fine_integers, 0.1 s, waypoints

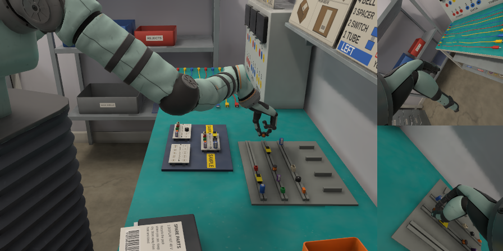R 451 -594 53, 0 0 -100, 36 -93 0, 2, tips 13 28 104, 13 49 105, 5 37 60. L 554 82 255, 0 0 -100, -100 0 0, 81, tips 13 10 103, 18 -89 104, 3 -89 105. Base. Camera -493 -743 511, 84 35 -42, 38 -92 -2
45059,-59415,5298,30875,5673,53,248,1259,2790,10427,1321,4915,10532,497,3683,6047,55420,8213,25547,22219,-22202,-58,8060,1274,1032,10332,1781,-8901,10427,342,-8950,10526,0,0,0

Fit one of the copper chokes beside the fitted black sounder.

44221,-52183,7298,30915,5680,27,0,1276,2971,10378,1351,4781,10552,557,3637,6131,55342,8213,25460,22219,-22203,-36,8060,1275,1032,10332,1781,-8901,10427,342,-8950,10526,-24,21,-7
